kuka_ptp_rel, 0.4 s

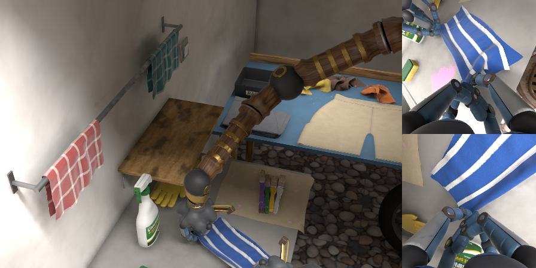R joints -7 62 -103 50 64 -70 7, 682 115 943, 10 -18 -98, 47 88 -11, 0, tips 0 -3 174, -25 0 111, 8 13 180, 18 0 144. L joints -63 -50 31 113 23 -24 98, 451 239 943, 60 -38 -71, -47 -88 8, 0, tips 0 5 175, -27 0 110, 0 -13 180, 12 0 139. Torso joints 665. Base. Camera 279 1205 2206, 26 -76 -59, -95 -32 -1

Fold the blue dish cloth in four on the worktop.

R: PTP_REL {A1 3.89, A2 1.50, A3 -2.28, A4 6.52, A5 0.00, A6 -0.41, A7 2.79}
L: PTP_REL {A1 5.34, A2 1.66, A3 -2.87, A4 3.13, A5 -6.85, A6 -3.38, A7 -0.56}
